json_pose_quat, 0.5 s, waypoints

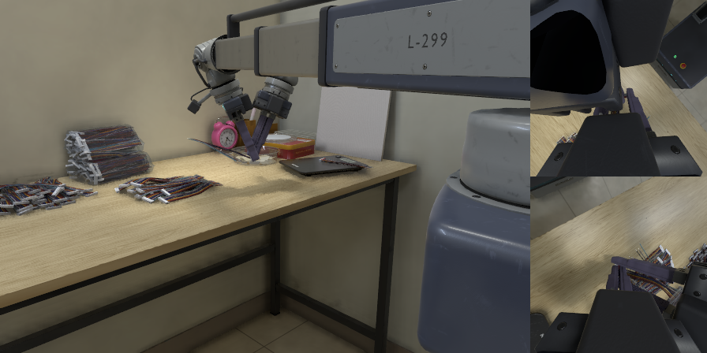R 717 -133 841, 11 40 -91, 53 75 40, 2. L 718 -132 837, -22 -30 -93, -82 57 1, 29. Camera -26 539 1040, 70 -67 -25, -69 -72 0
{"right": {"position": [0.717, -0.133, 0.841], "rotation": [0.004, -0.280, -0.936, -0.213], "gripper": 0.002}, "left": {"position": [0.718, -0.132, 0.837], "rotation": [0.172, 0.455, -0.870, 0.084], "gripper": 0.029}}

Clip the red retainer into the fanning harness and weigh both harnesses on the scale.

{"right": {"position": [0.719, -0.134, 0.842], "rotation": [0.004, -0.280, -0.936, -0.212], "gripper": 0.000}, "left": {"position": [0.718, -0.133, 0.837], "gripper": 0.000}}
